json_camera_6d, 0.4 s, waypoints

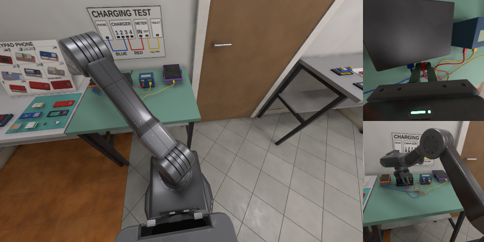R -404 -223 796, 36 52 77, 92 -32 -22, 16. Base. Camera 1395, 0 -60 -80
{"arm": {"position": [-0.404, -0.223, 0.796], "rotation": [-0.137, -0.792, 0.595, 0.921, -0.322, -0.217], "gripper": 0.016}, "base": [0.000, 0.000, 0.000]}

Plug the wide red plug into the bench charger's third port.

{"arm": {"position": [-0.404, -0.231, 0.802], "rotation": [-0.136, -0.793, 0.594, 0.923, -0.320, -0.215], "gripper": 0.007}, "base": [0.000, 0.000, 0.000]}
